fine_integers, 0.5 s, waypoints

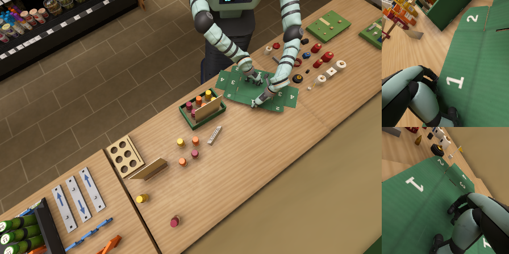R 497 118 1, 0 0 -100, 43 90 0, 28, tips 12 11 90, 13 67 91, 5 37 62. L 642 129 9, -13 16 -98, -62 76 20, 29, tips 13 -11 90, 13 -68 92, 5 -36 62. Base. Camera 1104 -210 956, -32 -6 -95, 0 100 -6
49682,11808,54,6984,30590,13,2819,1235,1127,9037,1303,6741,9095,526,3672,6207,64210,12885,914,10232,-28853,-2965,2856,1285,-1098,9044,1298,-6796,9159,498,-3633,6211,0,0,0

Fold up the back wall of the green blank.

49602,11633,-1385,6951,30652,-31,3005,1535,827,9047,1302,6737,9299,484,3704,6195,62985,13741,3446,10082,-28838,-2978,2856,1276,-1061,9017,1236,-6781,9155,483,-3655,6270,-25,30,0
